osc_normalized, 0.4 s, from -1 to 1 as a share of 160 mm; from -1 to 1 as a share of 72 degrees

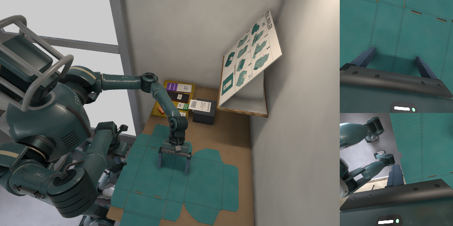R 271 -33 857, 1 0 -100, 100 -9 1, 0. L 509 -9 818, -4 -50 -87, -100 9 0, 110. Base. Camera 565 -461 1637, -10 69 -72, 99 15 0

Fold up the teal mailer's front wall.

[-0.030, -0.022, -0.021, 0.000, 0.000, 0.000, 1.00, 0.000, 0.000, 0.000, 0.000, 0.000, 0.000, -1.00, 0.000, 0.000, 0.000]
